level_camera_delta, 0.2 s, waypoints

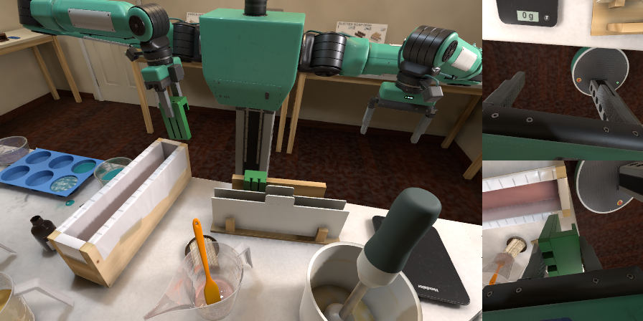R -174 311 624, 15 99 -5, 30 0 95, 45. L 389 330 551, 0 100 0, -95 0 32, 110. Base. Camera 582, 1 61 79, 100 -2 0

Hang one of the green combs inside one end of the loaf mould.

R462506514500502499490 L499500500 B500500500
